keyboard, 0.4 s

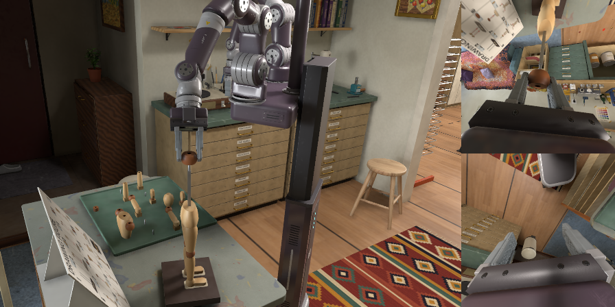R 26 440 1835, 0 100 0, -38 0 -92, 94. L -88 384 891, 8 79 -61, 99 1 13, 40. Base. Camera 799, 2 39 92, 100 -4 0

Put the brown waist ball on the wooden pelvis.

L> f10 x5
